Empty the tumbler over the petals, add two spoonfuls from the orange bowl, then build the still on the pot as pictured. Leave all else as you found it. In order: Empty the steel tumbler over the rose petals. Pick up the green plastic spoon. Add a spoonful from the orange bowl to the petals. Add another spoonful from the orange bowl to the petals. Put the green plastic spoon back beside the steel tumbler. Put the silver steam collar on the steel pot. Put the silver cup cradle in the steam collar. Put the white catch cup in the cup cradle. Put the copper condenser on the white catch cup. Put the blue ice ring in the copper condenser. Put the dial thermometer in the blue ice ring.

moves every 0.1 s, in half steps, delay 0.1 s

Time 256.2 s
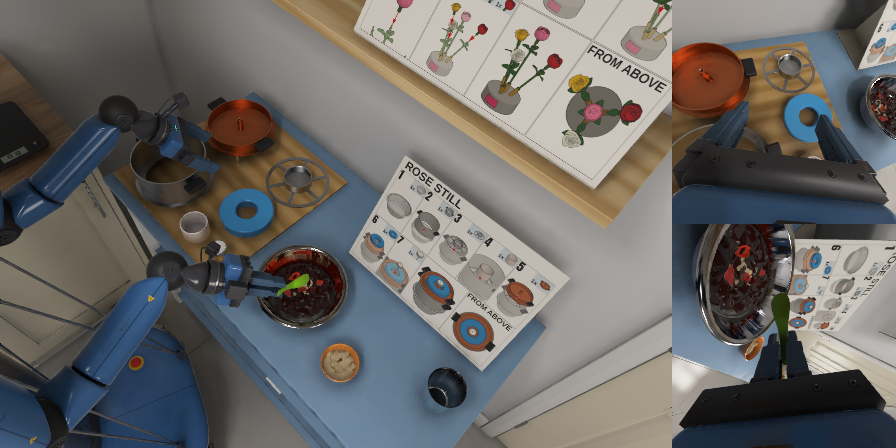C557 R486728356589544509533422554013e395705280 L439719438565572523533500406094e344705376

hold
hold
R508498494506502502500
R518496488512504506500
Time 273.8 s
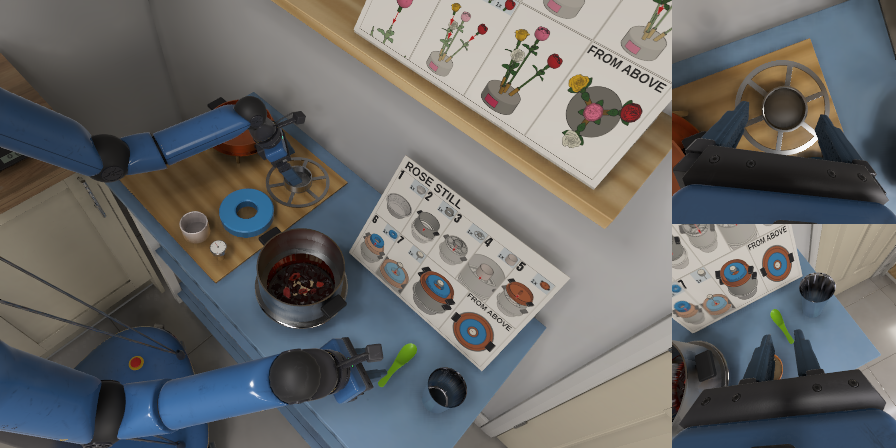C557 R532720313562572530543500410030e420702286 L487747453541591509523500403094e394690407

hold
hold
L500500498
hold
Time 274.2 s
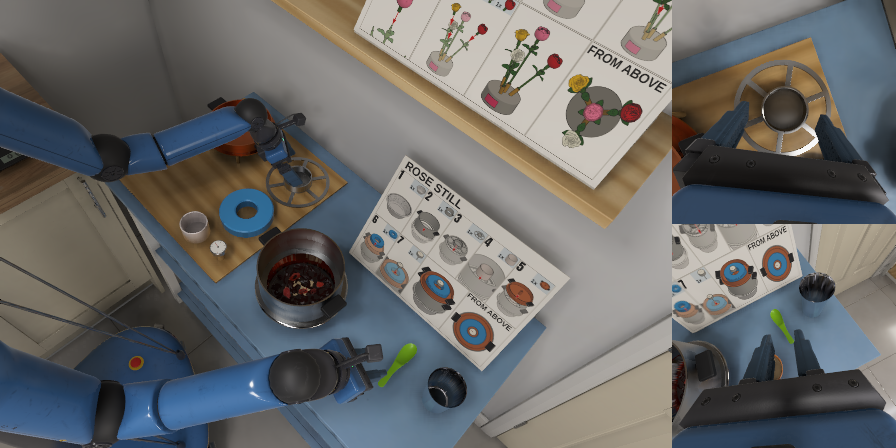C557 R532719313562572530543500410030e420702286 L487748453541591510523500403094e394690407

hold
L502498498
hold
L500500500
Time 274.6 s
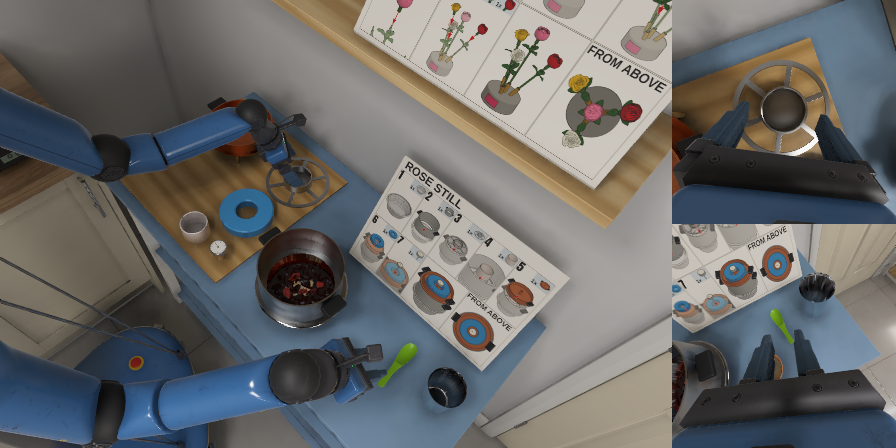C557 R532720313562572530543500410030e420702286 L488748453541591510523500403094e394690407

hold
hold
hold
hold
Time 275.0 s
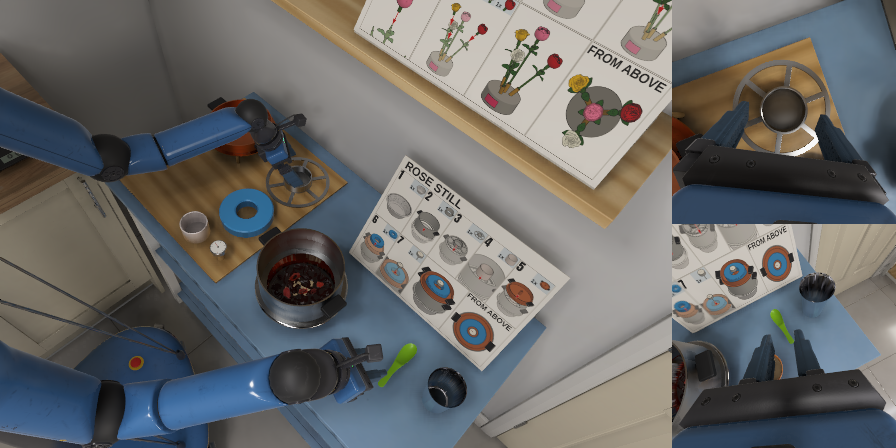C557 R532720313562572530543500410030e420702286 L488748453541591510523500403094e394690407

hold
hold
L506516500
L512534500
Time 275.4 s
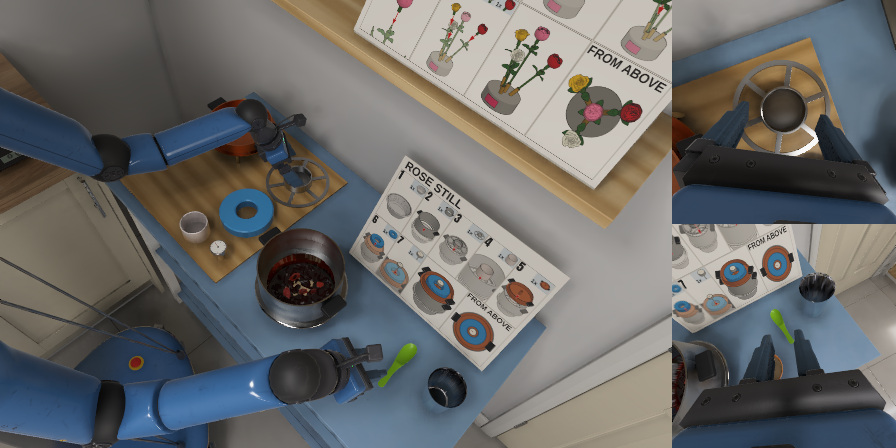C557 R532719313562572530543500410030e420702286 L488749453541591510523500403094e394690407

L514542500
L512540502
L508526502
L502512500
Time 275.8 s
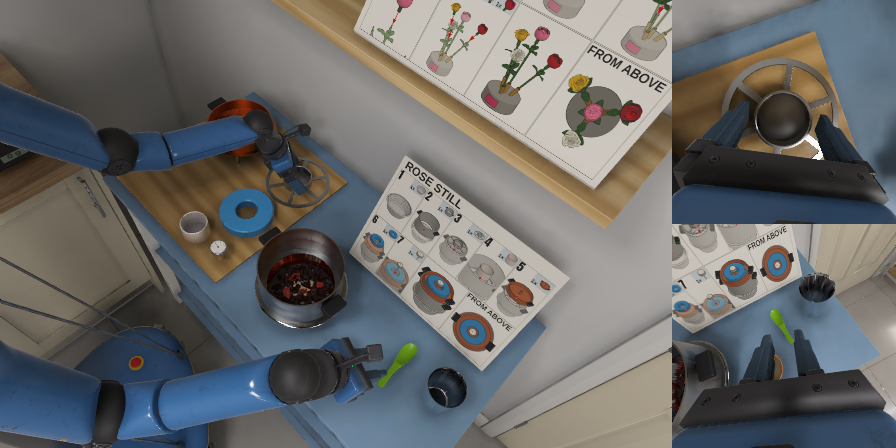C557 R532720313562572530543500410030e420702286 L491758453541591510523500403094e398687409

hold
L500500500
L500500500502500500460
L500500500500500500460
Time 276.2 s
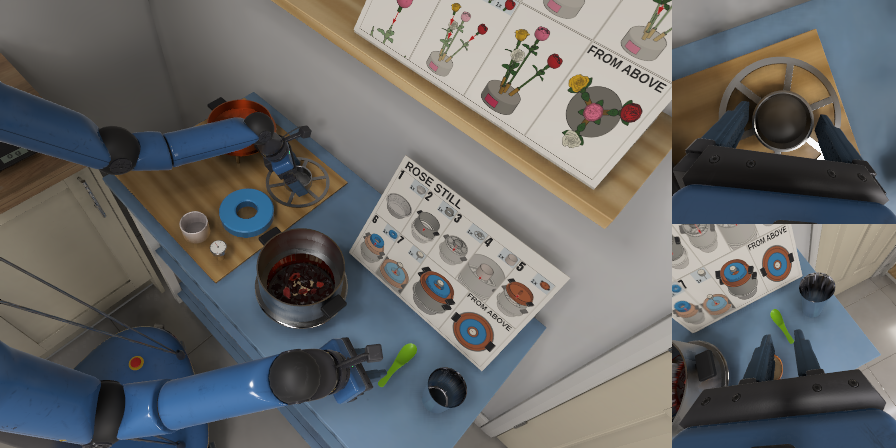C557 R532719313562572530543500410030e420702286 L491759453541591510523500403094e399686409

L500500500500500500460
hold
L500498500500500500460
L500498500500500500460
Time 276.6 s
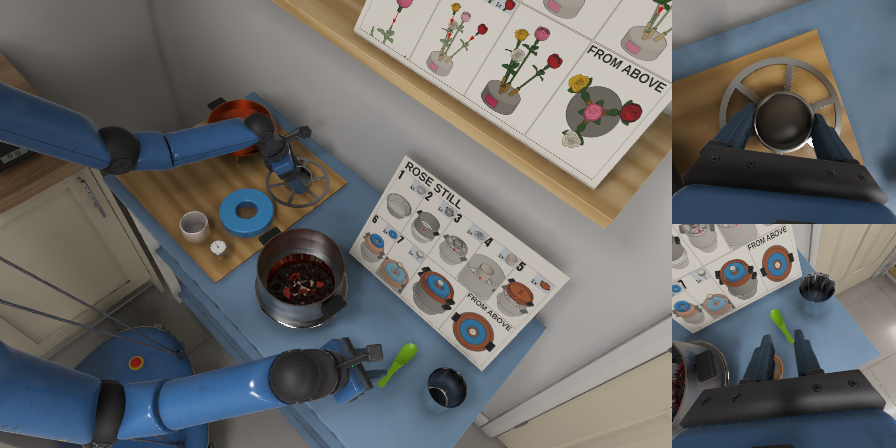C557 R532720313562572530543500410030e420702286 L491759453541591510523500403078e399686409

L500498500500500500490
L500498500500500500490
L500498498500500500490
hold
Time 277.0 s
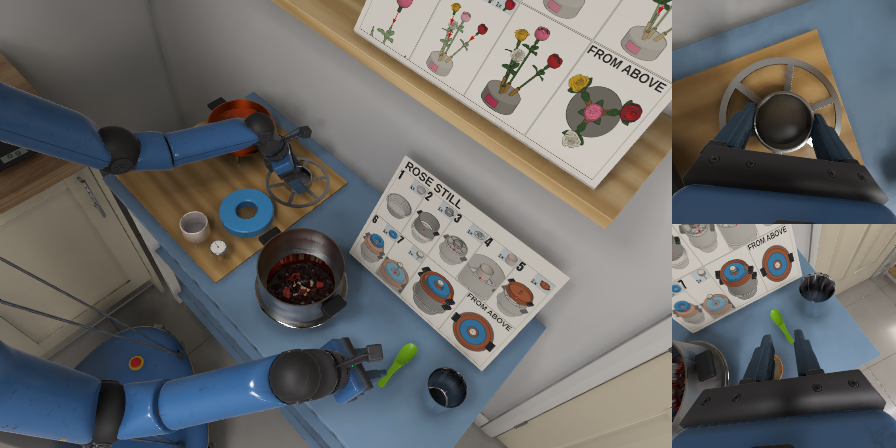C557 R532720313562572530543500410030e420702286 L491759453541591510523500403077e399686409

L498500500
hold
hold
hold
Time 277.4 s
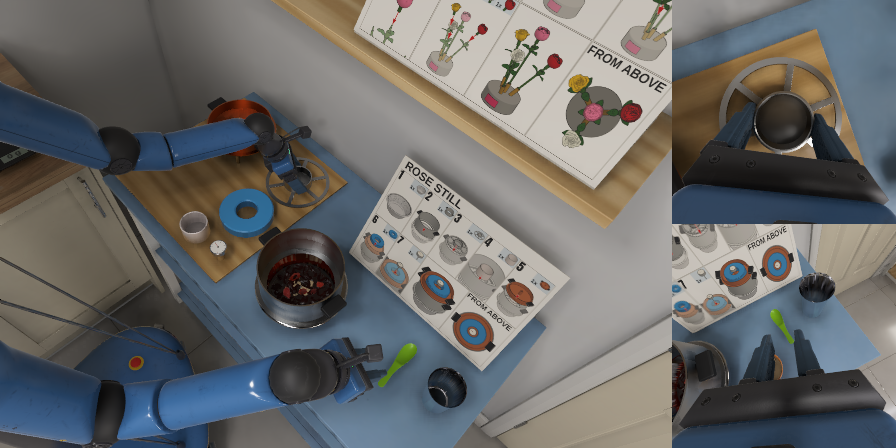C557 R532719313562572530543500410030e420702286 L491759453541591510523500403077e399686409

hold
hold
L500498500
L498498502
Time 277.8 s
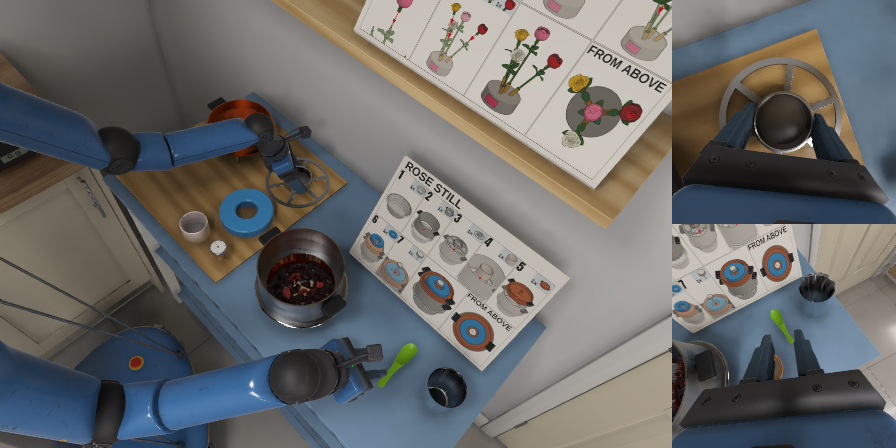C557 R532720313562572530543500410030e420702286 L491759453541591510523500403077e399686409

hold
L500498500
hold
hold
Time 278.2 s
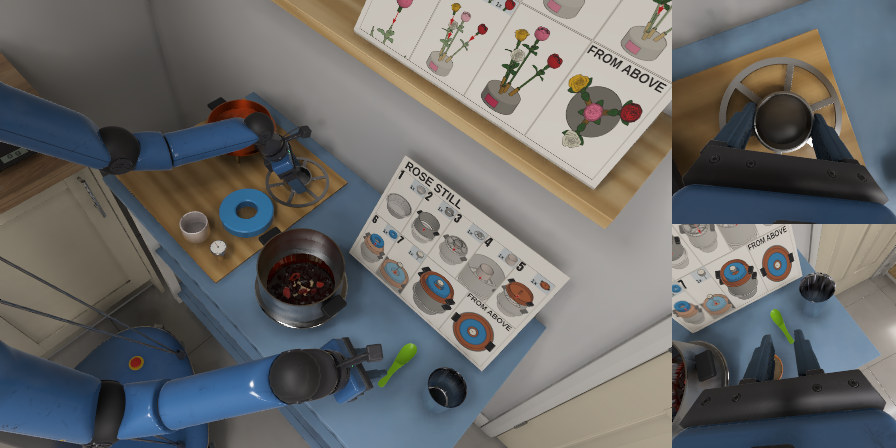C557 R532720313562572530543500410030e420702286 L491759453541591510523500403077e399686409

hold
hold
hold
hold
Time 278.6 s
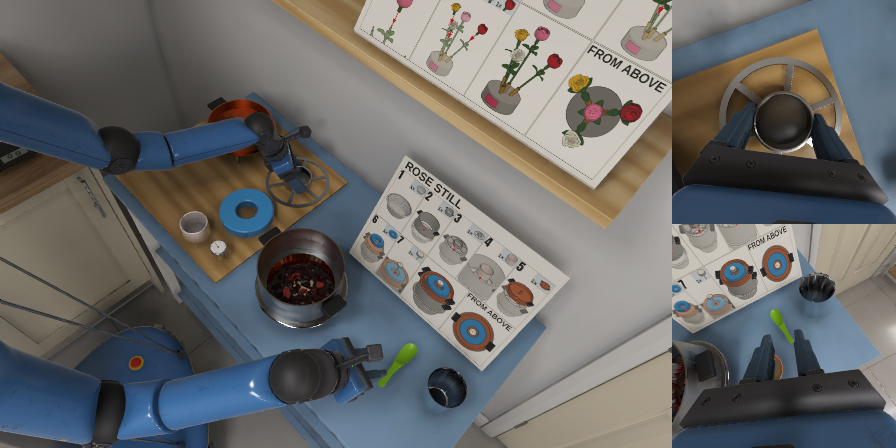C557 R532720313562572530543500410030e420702286 L491759453541591510523500403077e399686409

hold
hold
L498482500
L500462496
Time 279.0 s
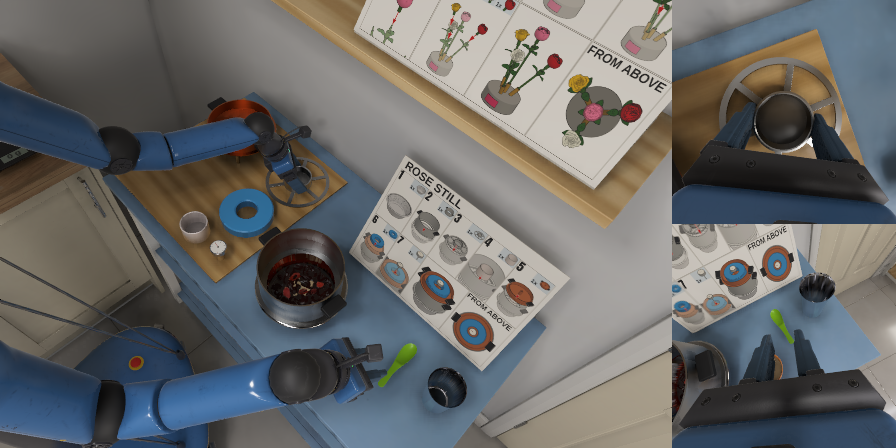C557 R532720313562572530543500410030e420702286 L491758453541591510523500403077e399686409

L500442482500504500500
L500428468500510500500
L502418452500514500500
L505416440498516500500
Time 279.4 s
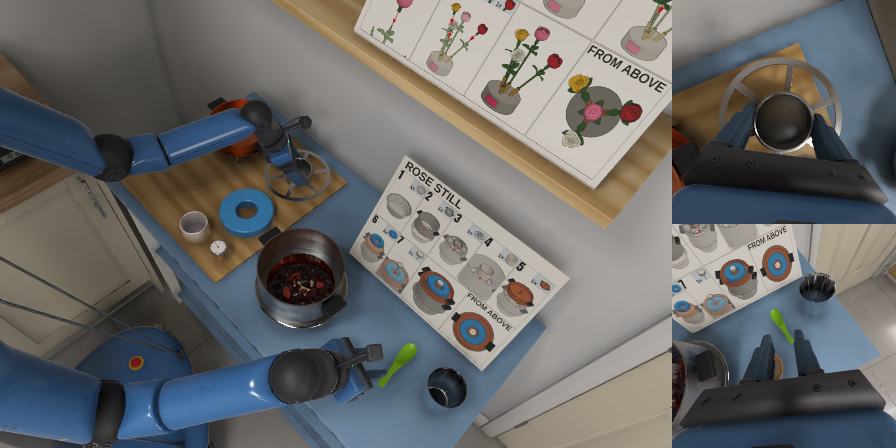C557 R532720313562572530543500410030e420702287 L491744449542591508518501402077e396689406

L505418436498518500500
L505420434500518500500
L505430428500518502500
L505440420500518502500
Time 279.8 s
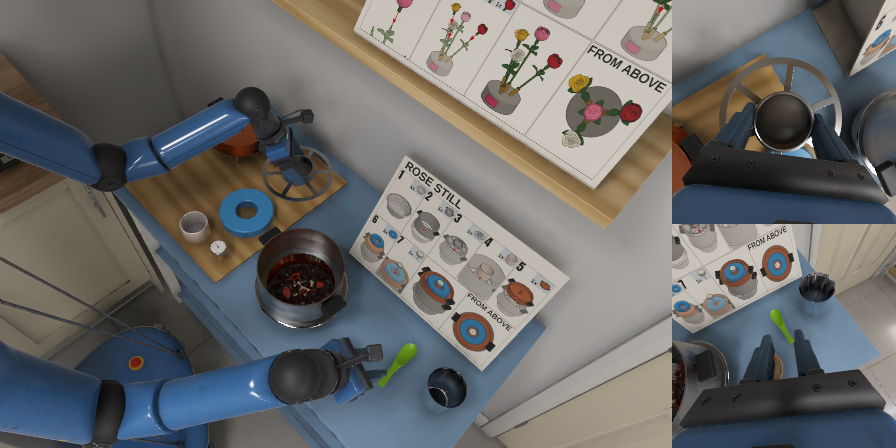C557 R532720313562572530543500410030e420702286 L492726434543590503506501400077e395691402

L505450410500520500500
L505460404500520500500
L507466400500518500500
L507468398498518500500
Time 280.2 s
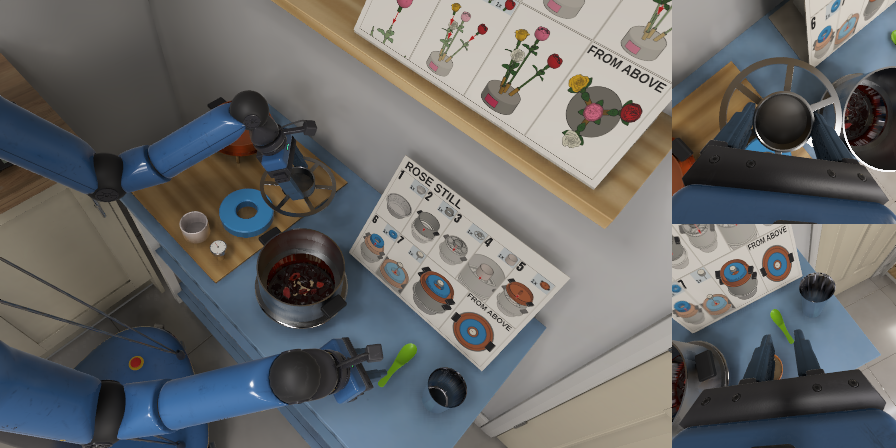C557 R532720313562572530543500410030e420702287 L493716414542591497491501400077e396692396

L505470398498518500500
L505474400500518500500
L505486400500518500500
L505496400500518500500
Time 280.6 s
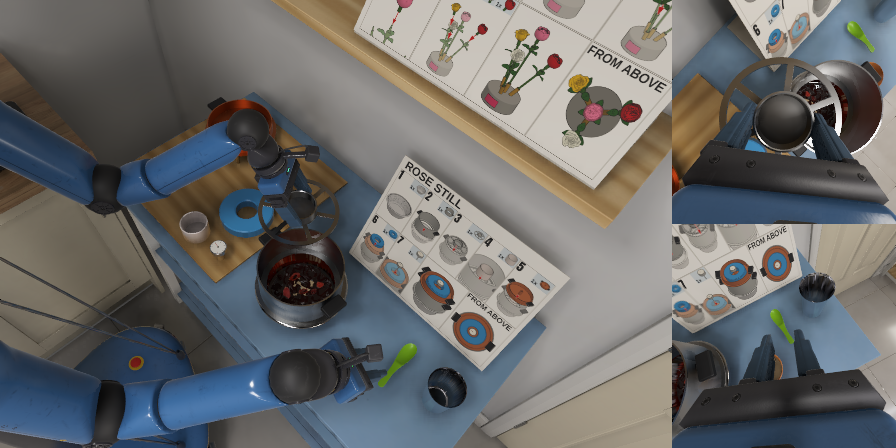C557 R532720313562572530543500410030e420702286 L494710392541591491478501403077e398692389

L505510402500518500500
L505520406498516500500
L503524432498512500500
L500522460500508500500
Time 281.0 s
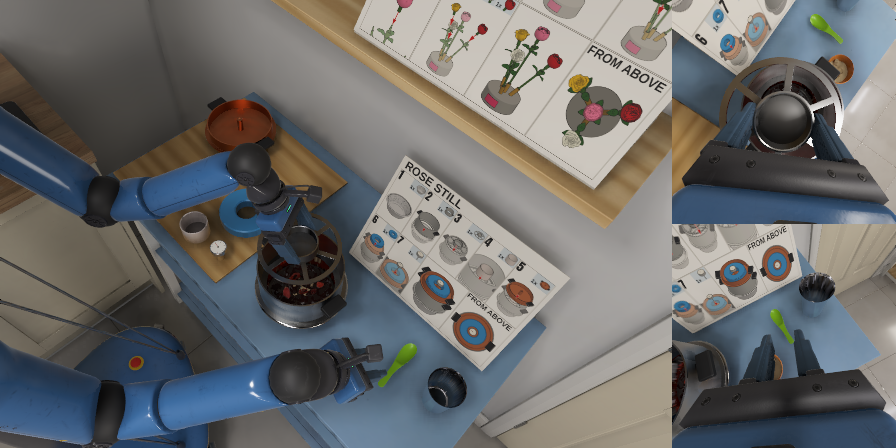C557 R532720313562572530543500410030e420702286 L495714371540591486466501406077e399692381

L500516482
L500512496
hold
L498500502
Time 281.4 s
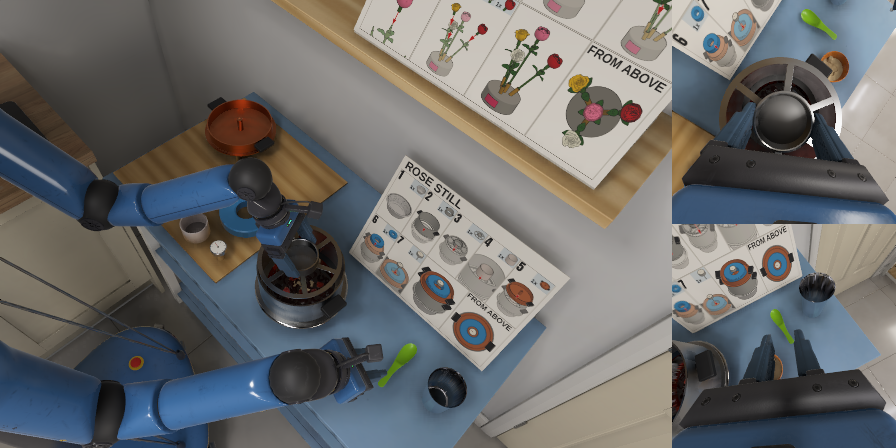C557 R532720313562572530543500410030e420702286 L496717367539591485463501407077e398692379

hold
hold
L500498500
hold
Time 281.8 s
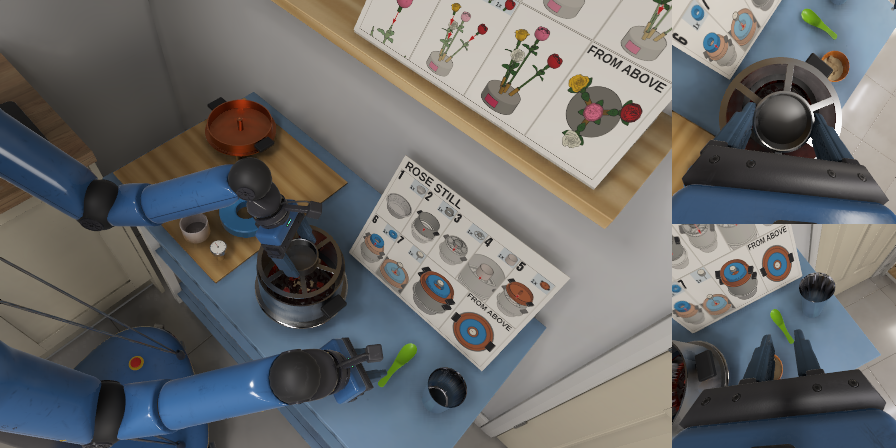C557 R532720313562572530543500410030e420702286 L495717368539591485464501407077e398692379

hold
hold
hold
hold
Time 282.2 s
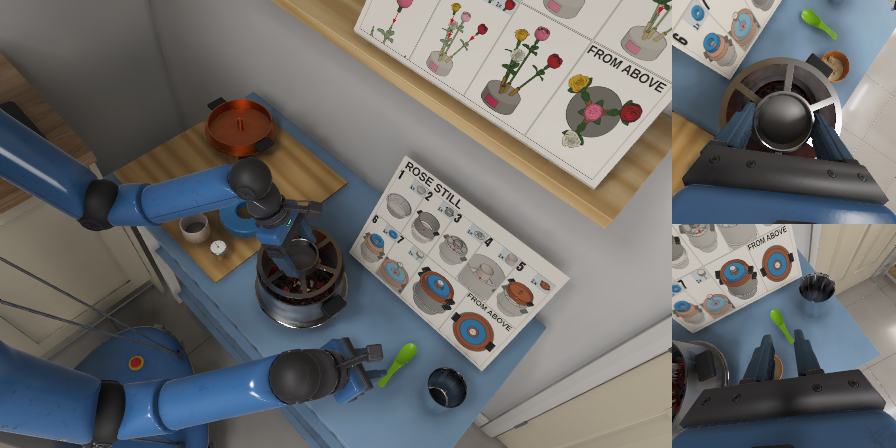C557 R532720313562572530543500410030e420702286 L496717368539591485464501407077e398692379

L500514500
L502530498
L500540498
L500544500
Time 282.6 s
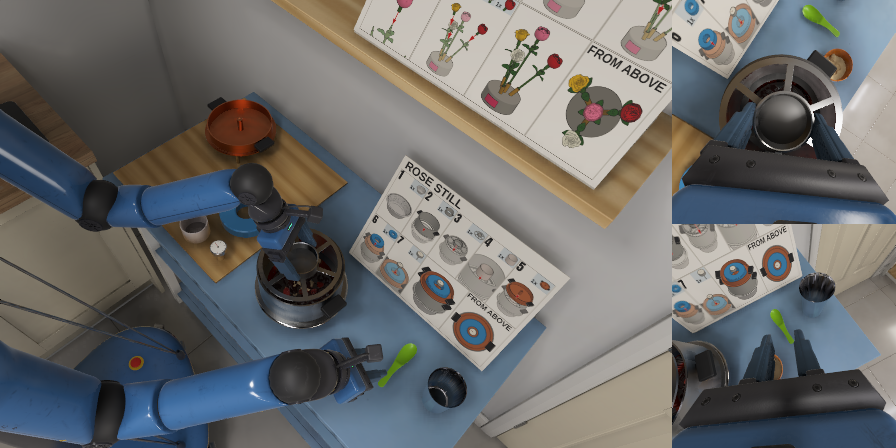C557 R532720313562572530543500410030e420702286 L496722367539591485464501407077e397693379

L500548500
L500548500
L498546500
L498544500
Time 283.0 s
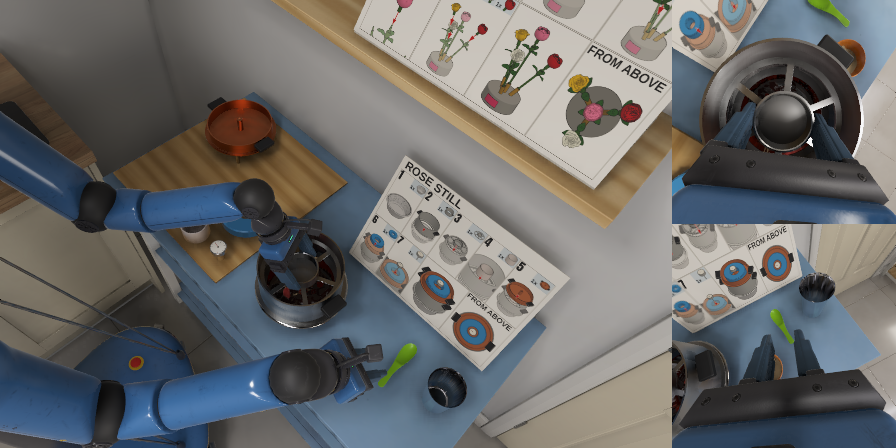C557 R532720313562572530543500410030e420702286 L496733367539591485463501407077e395694379

L500542500
L500538500
L498526500
L498514500
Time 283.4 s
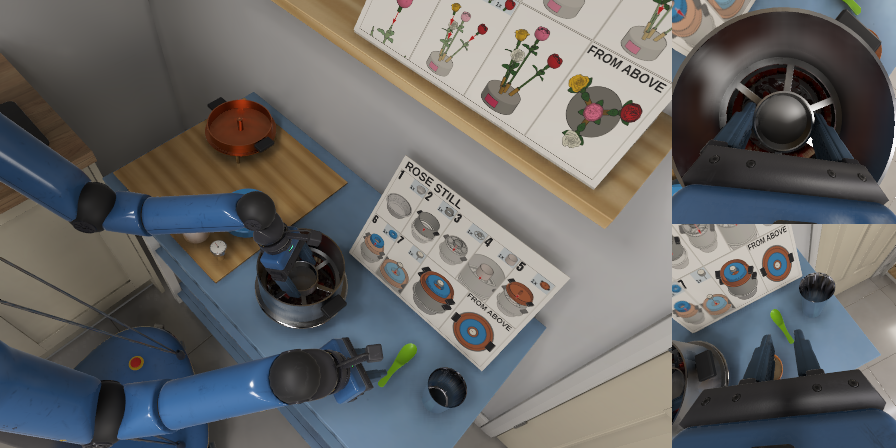C557 R532720313562572530543500410030e420702286 L496742367539591485464501407077e393695379

L498506500
L498504500500500500513
hold
hold
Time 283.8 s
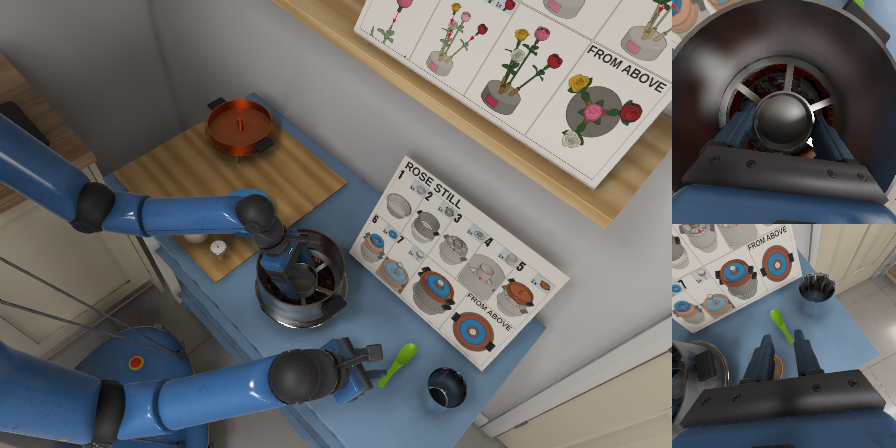C557 R532719313562572530543500410030e420702286 L496743367540591485464501407077e393695380

hold
hold
hold
hold
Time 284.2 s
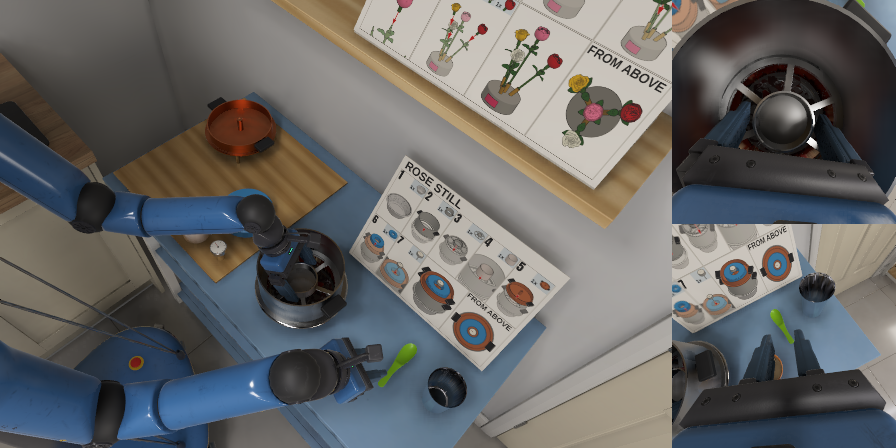C557 R532720313562572530543500410030e420702286 L496743367539591485464501407090e393695380

hold
hold
hold
hold
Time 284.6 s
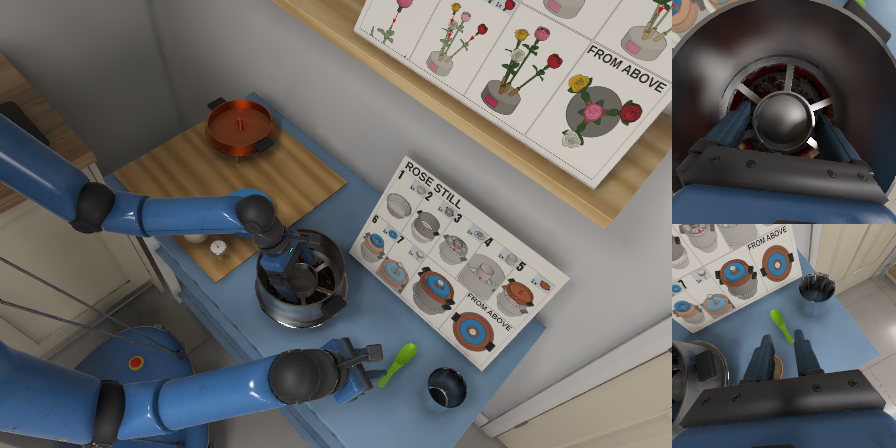C557 R532719313562572530543500410030e420702286 L496743367539591485464501407090e393695380

L500486500
L500472500
L500452500
L500434500
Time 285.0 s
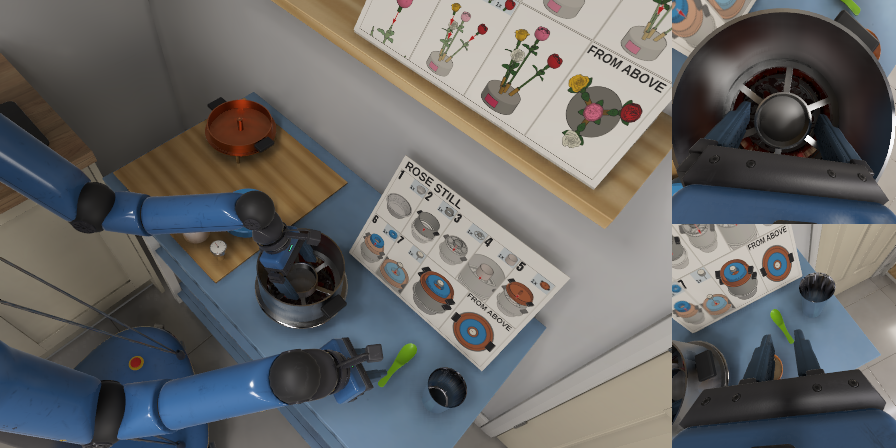C557 R532720313562572530543500410030e420702286 L496739367539591485464501407090e393695380

L500426500
L498426500
L490434506
L478444514500496500500
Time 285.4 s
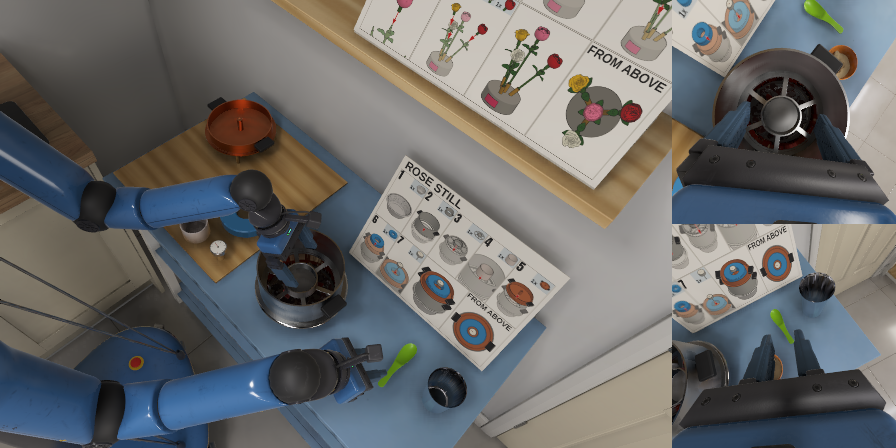C557 R532720313562572530543500410030e420702286 L495723368540591485464501407090e395694379

L456462526498492498500
L434482535498490496504
L418498543500488494500
L410510549500486494500
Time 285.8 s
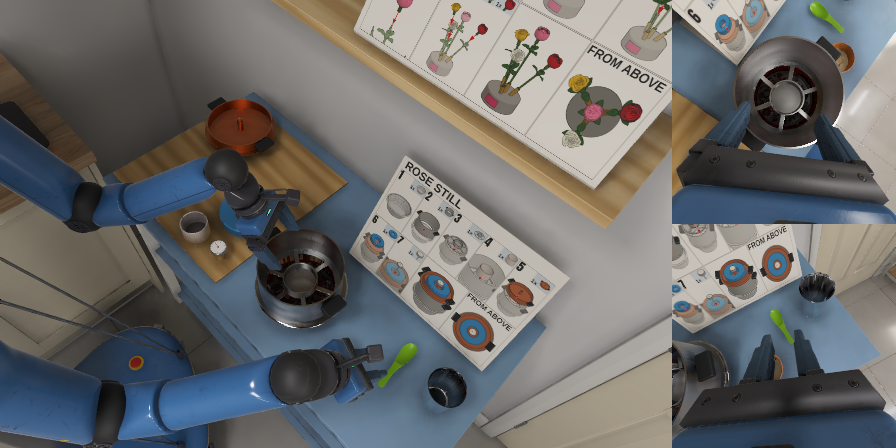C557 R532720313562572530543500410030e420702286 L484716374543589487470501405090e389697381

L410524549498484494500
L412532547498484494500
L414534547500484496500
L414536549500482496500
